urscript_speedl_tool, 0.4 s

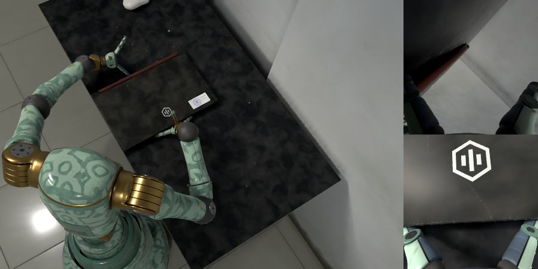R -9 1386 635, -30 82 49, 85 -1 53, 83, tips 0 -71 81, 0 74 79. L -164 1324 880, 93 15 33, -12 -74 66, 83, tips 0 73 79, 0 -72 81. Camera 1382, 6 91 40, 100 -7 0

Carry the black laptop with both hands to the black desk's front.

speedl(in_tool([-0.031, 0.000, -0.007, 0.02, 0.01, 0.03]), a=5) # right
rq_move(0) # right
set_thumb([0.000, -0.003, -0.004]) # right
set_index([0.000, -0.002, 0.002]) # right
speedl(in_tool([0.030, 0.007, -0.003, 0.00, 0.00, 0.00]), a=5) # left
rq_move(0) # left
set_thumb([0.000, 0.000, 0.000]) # left
set_index([0.000, -0.003, -0.002]) # left
